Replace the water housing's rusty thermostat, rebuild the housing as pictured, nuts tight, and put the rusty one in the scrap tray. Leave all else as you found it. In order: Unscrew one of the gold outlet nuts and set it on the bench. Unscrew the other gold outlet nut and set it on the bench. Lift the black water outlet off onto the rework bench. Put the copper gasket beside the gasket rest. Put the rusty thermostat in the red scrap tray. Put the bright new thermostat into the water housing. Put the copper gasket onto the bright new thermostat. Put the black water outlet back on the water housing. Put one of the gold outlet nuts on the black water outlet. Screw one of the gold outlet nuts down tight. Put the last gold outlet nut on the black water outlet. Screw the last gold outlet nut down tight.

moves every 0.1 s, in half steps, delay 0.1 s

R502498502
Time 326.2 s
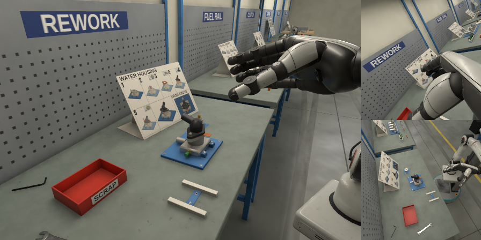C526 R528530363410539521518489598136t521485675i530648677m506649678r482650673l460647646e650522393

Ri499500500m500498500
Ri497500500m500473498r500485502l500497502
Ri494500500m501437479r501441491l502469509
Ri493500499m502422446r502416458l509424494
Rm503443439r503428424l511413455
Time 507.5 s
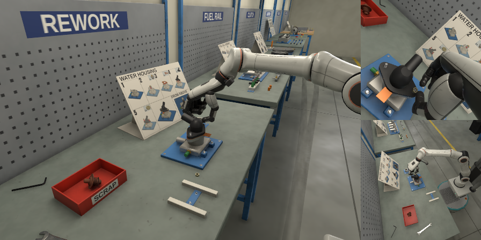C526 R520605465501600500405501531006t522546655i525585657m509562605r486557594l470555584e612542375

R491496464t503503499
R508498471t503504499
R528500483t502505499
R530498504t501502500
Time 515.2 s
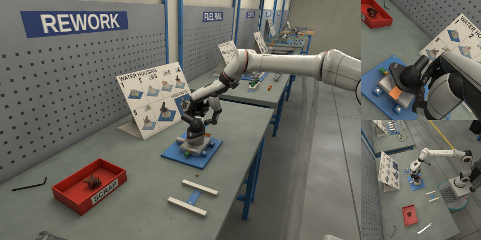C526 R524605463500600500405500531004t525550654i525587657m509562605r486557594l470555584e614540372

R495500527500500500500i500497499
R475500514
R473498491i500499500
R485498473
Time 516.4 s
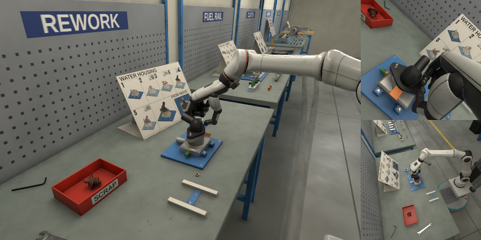C526 R523605462500600501405500531003t524550655i525587657m509562605r486557594l470555584e614540371

R495500527
R473500513
R473498493
R485498473
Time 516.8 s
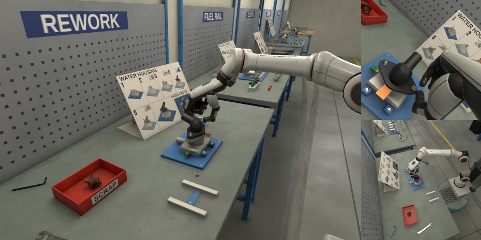C526 R520606466501600500405501531004t523548655i525585657m509562605r486557594l470555584e611543376

R491496464
R493496464
R508498471t504504499
R526500483t503505499
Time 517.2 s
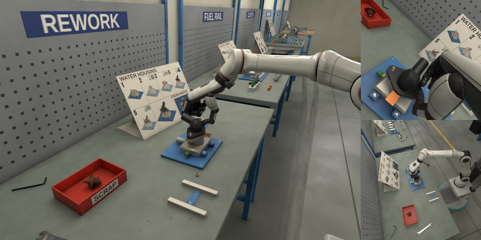C526 R519605460500600500405500531005t523547655i525585657m509562605r486557594l470555584e613541372

R530498504t501502500
R520498522t499500500
R516500536t499499500
R516500544
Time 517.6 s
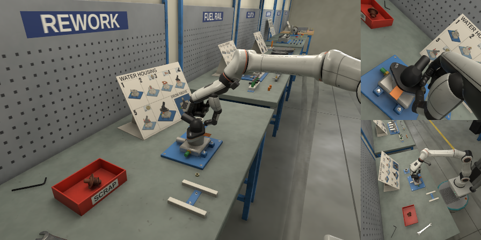C526 R523605462500600501405500531004t525550655i525587658m509562605r486557594l470555584e614540371

R496500530
R473500513
R473498491
R485498473
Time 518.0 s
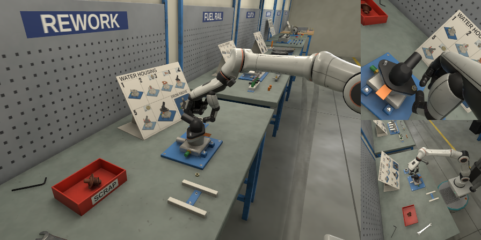C526 R520606466501600500405501531004t524548655i525585657m509562605r486557594l470555584e612543376

R490496466
R491498464
R508498471t503504499
R528500483
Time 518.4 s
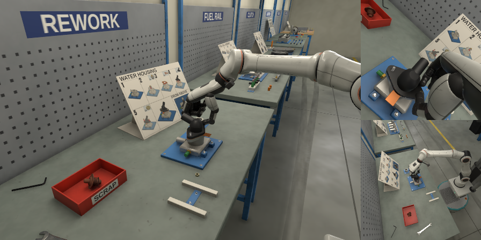C526 R520606460500600500405500531004t524548655i525585657m509562605r486557594l470555584e614540371

R530498504
R518498522
R516498536t500499500
R519498540
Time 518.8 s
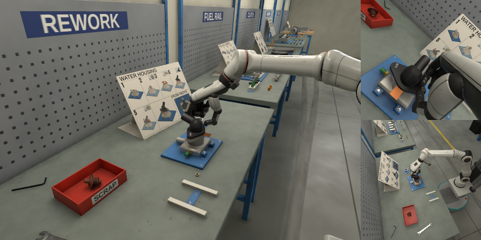C526 R523606461500600501405500530004t525550655i525587658m509562605r486557594l470555584e615540370

R512500523
Ri500498499
Ri500499500
hold
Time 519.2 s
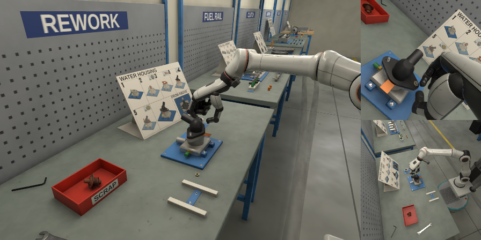C526 R525606466500600500405500531003t525549655i525585657m509562605r486557594l470555584e614541374

R500498498
R485498503
R470498507
R473500493
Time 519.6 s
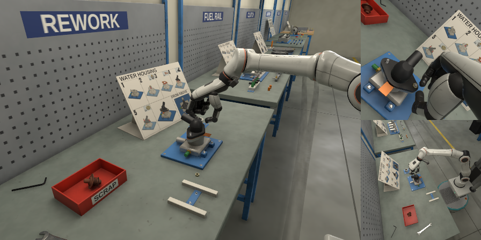C526 R523606466500600500405500531003t525549655i525585657m509562605r486557594l470555584e613542374

R485500475
R491496464
R493496462t503504499
R508498471
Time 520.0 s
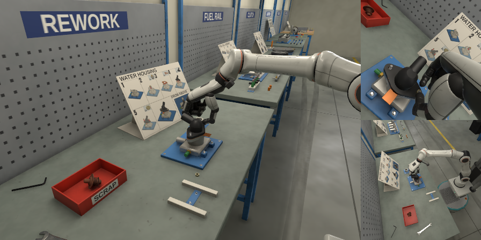C526 R519606462500600500405500531006t523545655i525585657m509562605r486557594l470555584e612542373

R526500483t502505499
R530498504t500501500
R520498522
R516500536t499499500
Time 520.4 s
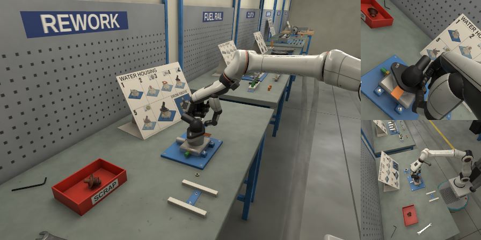C526 R523606459500600500405500531002t525550655i526585657m509562605r486557594l470555584e615539369

R516500544
R496500530i500497498
R473500513
R473498491
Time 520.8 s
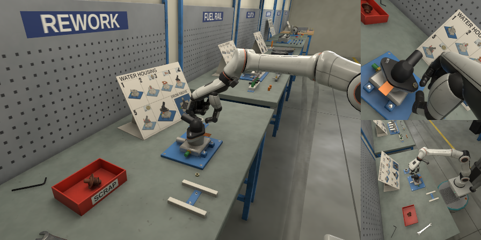C526 R522606467500600500405500531003t524549655i525585656m509562605r486557594l470555584e612543376

R485498473
R490494466
R491496464t503503499i500500501
R508500471
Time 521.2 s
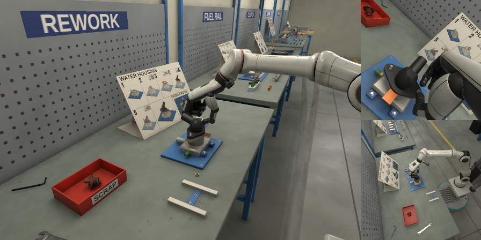C526 R519606461500600500405500531006t523546656i525585656m509562605r486557594l470555584e613541372

R528500483t503505498
R530498504t501501499
R518498522
R516500536t499499500i500499499
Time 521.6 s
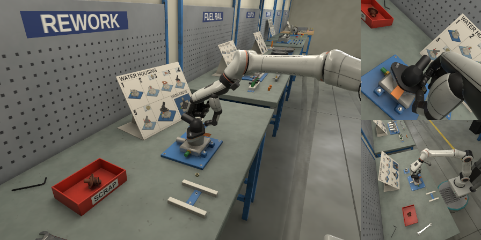C526 R523606460500600500405500531003t525549654i526586657m509562605r486557594l470555584e615540370

R516500542
R495500527i500496498
R473500513i500498499
R475498493i500499500
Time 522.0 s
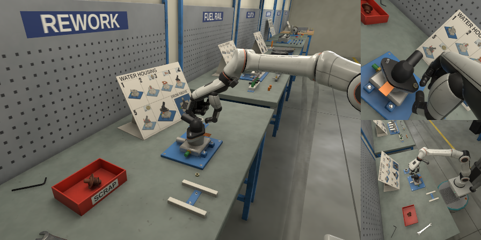C526 R522606467500600500405500531003t524549654i525584656m509562605r486557594l470555584e612543375

R485498475
R490496466
R491498464t503503500
R508498471
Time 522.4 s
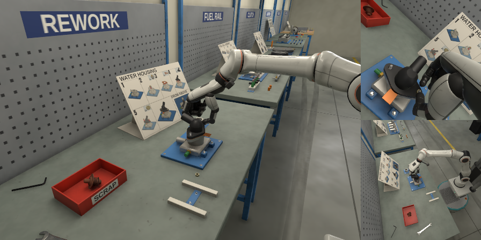C526 R520606462500600500405500531006t522545655i526584657m509562605r486557594l470555584e612542373

R528500483t503505499
R530498504t501502499
R518498522t500500499
R516498536t499499500
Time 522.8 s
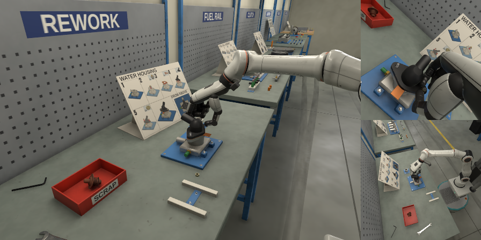C526 R523606459500600500405500531002t525550654i526585657m509562605r486557594l470555584e615539369

R516498544
R496500530
R473500513
R473498491
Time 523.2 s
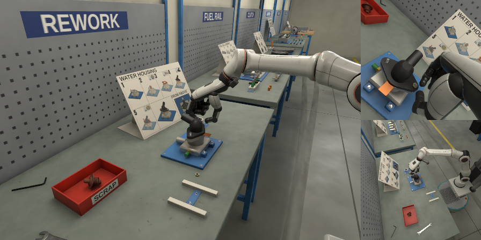C526 R523606467500600500405500531003t524549654i526585657m509562605r486557594l470555584e613542374

R485498475
R490496466
R491498464t503503499
R508498471t504504499
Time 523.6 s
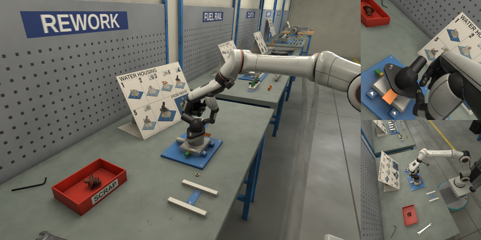C526 R519606462500600500405500531006t522545655i526584657m509562605r486557594l470555584e612542373

R524500482t503505499
R522498490t501502500
R509498496t499500500
hold
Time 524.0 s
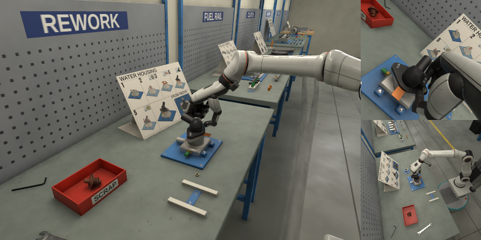C526 R522606458500600500405500531002t525550655i526584657m509562605r486557594l470555584e615539369

hold
R502488498t500499500i500501500
R502480502
R499484516500498500500
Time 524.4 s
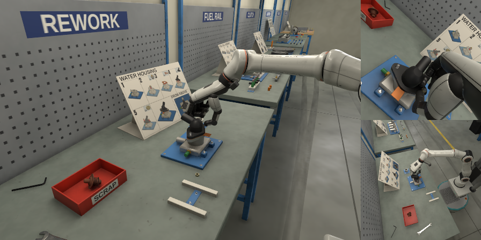C526 R522604459500600500405500531003t524549655i526585657m509562605r486557594l470555584e615539369

R497496526500496500500
R498510520
R501514506t500503500i500497500
R502510498t500505500i500495500
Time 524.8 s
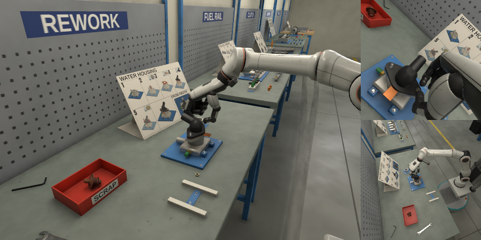C526 R522605463500600500404500529004t524549655i526585657m509562605r486557594l470555584e613541373

R502502498t500505500i500495500
Rt500504500i501494500
Rt500498500i501494500
Rt500502498i500496498
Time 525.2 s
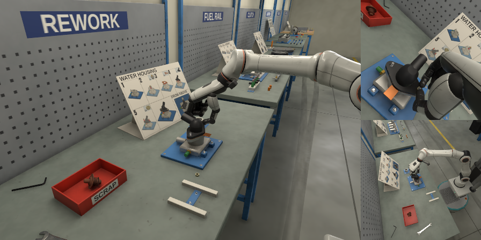C526 R522606463500600500404500529000t524552655i526580658m509562605r486557594l470555584e613541373

Ri500497497m500500498r500500498l500500498
Rt501505498i501495497m500500497r500500497
R502498498500502500500m500500496r500500496l500501497
R502498498500518500500t501506498m500500496r500501497
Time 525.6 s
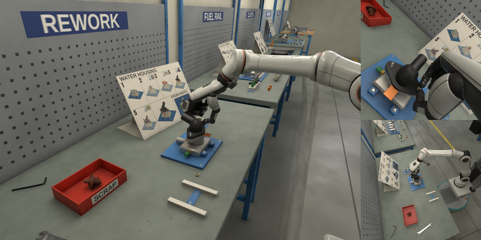C526 R522606463500600500405500530000t525552655i526580657m509562602r486557591l469556582e613541373

R502500498500534500500i501494497r500501497l501501498
R505500497500542500500t501507497i501493497m500500497r500501497l501500498
R505500497502544500500
R503500496502544498500t501508497i501492496m500500498l500500498
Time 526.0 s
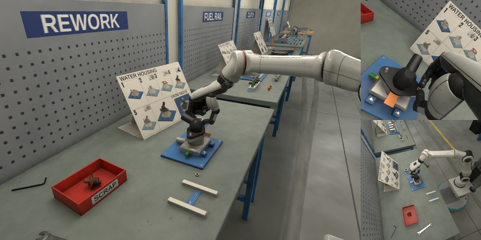C526 R522606463500600499415500553000t524552655i526580657m509562599r486558588l470557580e615539369

R502500498502542498500
R502500498502542498500t501509496i501491496m500500498r500501498
R502500498502542498500t502510495i502491495
R502500498500542498500
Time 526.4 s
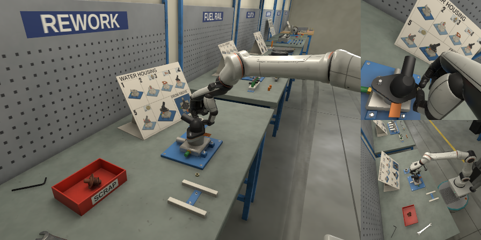C526 R522606463500600500437500578000t524552655i526579657m509562597r486558586l470557578e616538363

R502500498500542498500t502512495i502490495m500501499r499500498l500501499
R502500498502542498500
R500500498502542498500t502513494i502489494m500501498l501501498
R500500498500544498500
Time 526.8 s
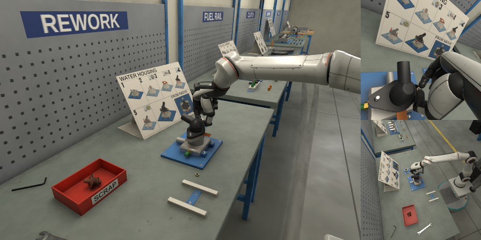C526 R522606462499600500469499595000t524552655i526579657m509563595r485559585l469558577e614538362

R500500498500540498500t502514493i502488493m500500498r500501499
R500500500500524498500
Rt503516492i502486492r500501498l500500499
hold
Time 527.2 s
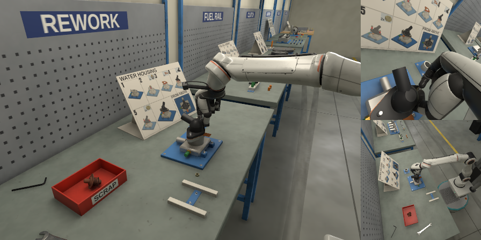C526 R522606462499600501488499599000t523552655i526579657m509563593r486559584l470558576e611539362

Rt503513494i502489494m500500499
Rt501504498i501496498r500500501
Rt500499500i500501500m500500501l501500501
Rt500498500i500502500m500500501
Rt500498500i500503500
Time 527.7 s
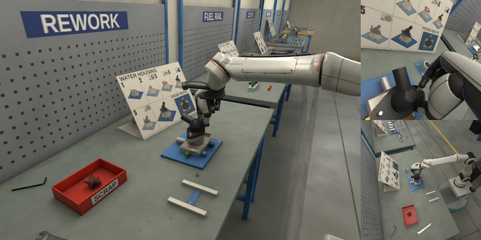C526 R522606462500600501488499599000t523551655i526579657m509563593r486559584l469558576e610539363

Rt500497500i499503500
Rt500494500i499506500m500500502r500499502l500500501
Rt501494500m500500503r500499503l500499502
Rt502495499
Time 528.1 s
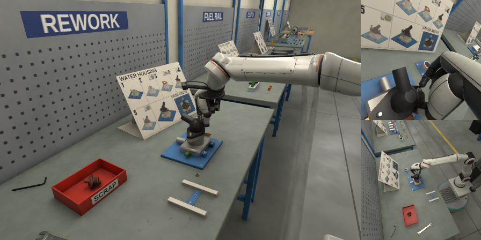C526 R522606462500600500488500599003t523548655i525583657m509563594r486559584l469558576e610539363

Rm500500503r500500503l500500502
R500496498t503498499i500500499m500500503r500500503l500500502
R500486498m500500503l500500502
R501476496t502500501m499500503r500500503l501500502
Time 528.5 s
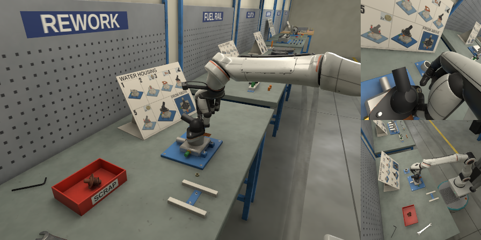C526 R522606462500600500488500599009t523544654i525587657m509563598r486558588l469557579e610539363

R506464489t502500501m499500503r500500503l501500502
R510462481t502501501m500500503r500500503l501500502
R512466480t501502500m500500503r500499502l500500502
R512476480t499503500m500500503r500499502l500499502
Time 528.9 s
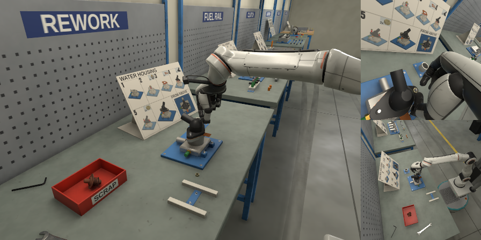C526 R524599460500600501488499599009t526544655i525587656m509562602r486558592l469557582e613538360

R509488487m500500503
Rl501499501
Rl501499501
hold
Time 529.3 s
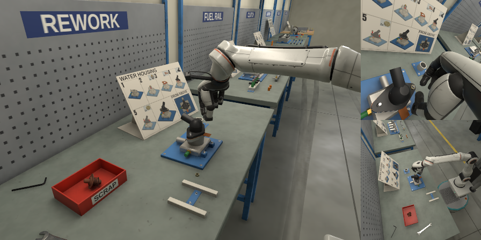C526 R525597458500600501488499599007t525547655i525587656m509562605r486557593l469556584e614537359

hold
hold
R506494491500490500500t500497500i500502500
R510488481500476500500
R514480472502464498500
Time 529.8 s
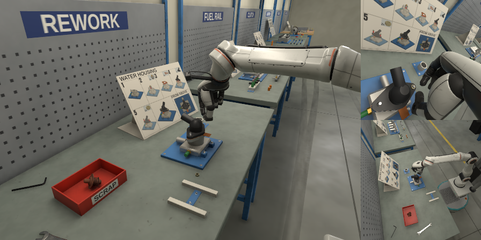C526 R525596457500600500485500599007t525546655i525587656m509562605r486557594l470555584e615537359

R515476464502452498500
R518474461502448498500
R518474461502446500500
R510480457500446500500
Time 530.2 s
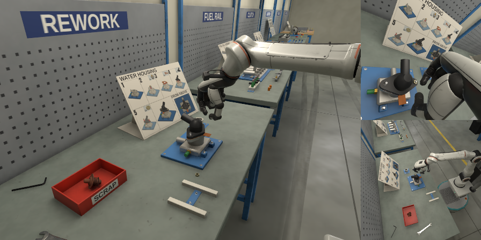C526 R528592450502600503453498588010t525544655i525589657m509562605r486557594l470555584e623535352

R505488452500448500500
R498498445500446500500
R491508441500448498500
R484516434500448498500
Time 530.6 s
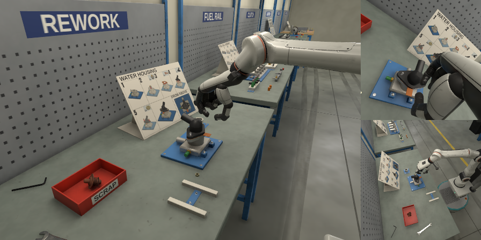C526 R529590440502600506421498562010t525544655i525589657m509562605r486557594l470555584e630534347

R477524428500448500500
R475532428500448500500
R473544428498448498500
R472564436498454498500
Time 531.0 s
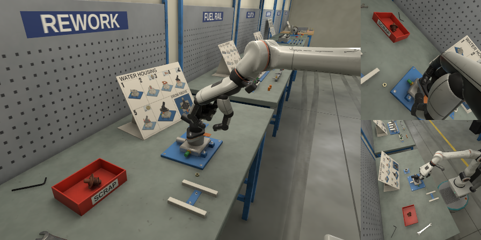C526 R524595425501600509403499526010t525544655i525589657m509562605r486557594l470555584e632534345

R472584446498462500500
R478592465498478502500
R485590483
R491574492496498501500
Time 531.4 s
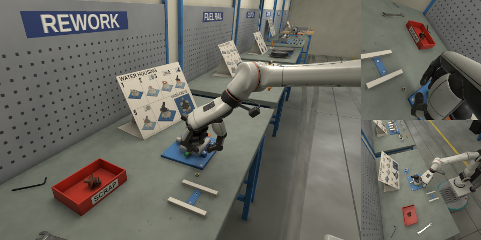C526 R518611414500599510400500499010t525544655i525589657m509562605r486557594l470555584e629534347

R494548497
R498524498
hold
hold
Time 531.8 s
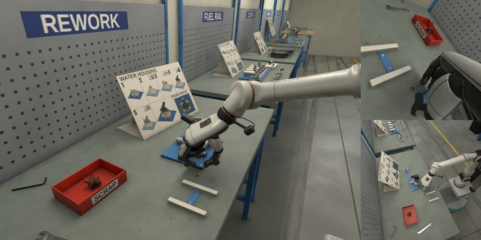C526 R516623413500600508400500498010t525544655i525589657m509562605r486557594l470555584e626534349

R502498500
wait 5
R502500500
hold
hold
R502498500
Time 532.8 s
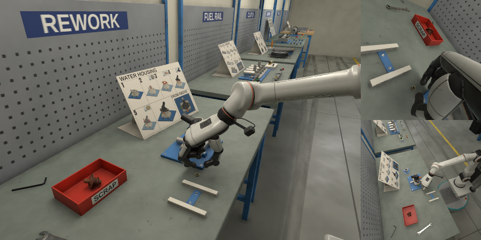C526 R516623413500600508400500498010t525544655i525589657m509562605r486557594l470555584e626534349

hold
R498504498500498500500
R493514495500492500500
R491522492500490500500
R491524492500492500500
R495524495500494500500
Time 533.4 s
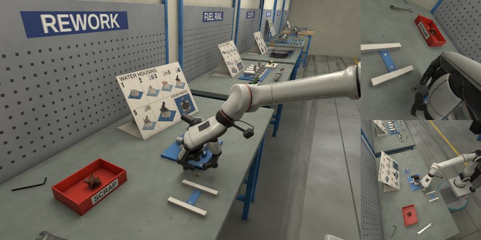C526 R515626412500600509400500494010t525544655i525589657m509562605r486557594l470555584e624534351

R500520498
R502514500
R502506500
hold
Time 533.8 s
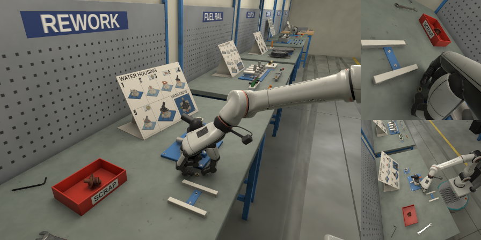C526 R514630412500600509400500491010t525544655i525589656m509562605r486557594l470555584e623535352

Rt500504500i500498501
Rt500507500i500496501
hold
Ri501495500
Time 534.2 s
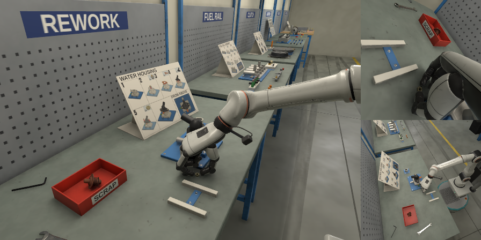C526 R514630412499600509400500491004t525549655i525586657m509562605r486557594l470555584e623535352

Rt500502500i501495500
Rt500502500i501495500
Rt500503500i500495500
Rt500499500i499500500
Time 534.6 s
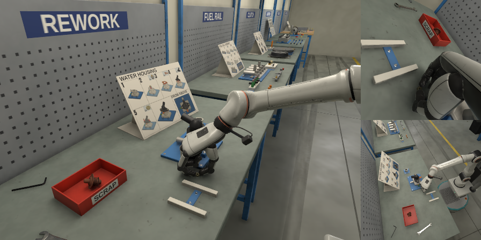C526 R514630412499600509400500491000t525551655i526581657m509562605r486557594l470555584e623535352

Rt500501498i500498499m500500498r500500498l500501499
Rt500502498i500498498m500499495r500500496l501500496
Rt501504498i501496499r500500496l501501496
Rt500503499m500500495r500500496l501501496
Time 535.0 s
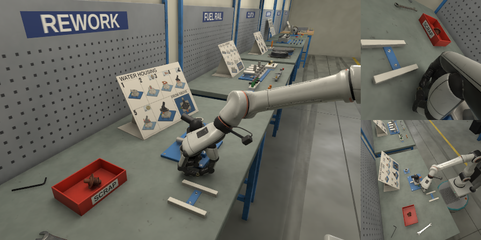C526 R514631412499600509400500491000t524552654i526580656m509562601r486557590l470556581e623535352

Rm500500495r500500496l501501496
Rr500500496
Rm500500496r500501496l500501497
R502498500m500500496r500501496l500501497
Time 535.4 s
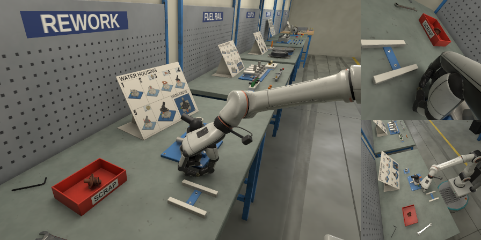C526 R514630412499600509400500491000t524552654i526580656m509562596r486557586l470557577e623535352

R502486500
R502470500t501504499m500501497r499501497l500501498
R500456500
R502448500
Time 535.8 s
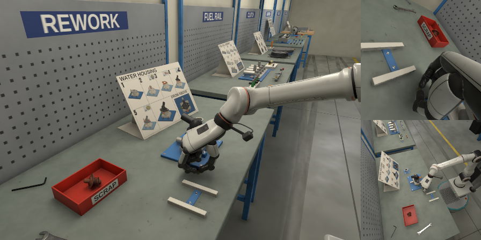C526 R514626412499600509400500491000t524552654i526579657m509562592r486558582l470558574e624535351

R501446506500498500500i500496498r500502499
R501446515500496500500
R499442526500494500500
R499436538500492500500
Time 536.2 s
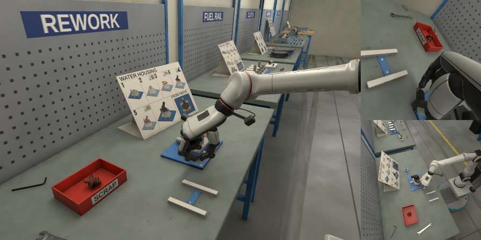C526 R514613415499600509401500488000t524552655i526579657m509563591r486560581l469559574e624534351

R500432551500490500500
R499430559498488500500
R498440563498490498500
R500456563500492498500
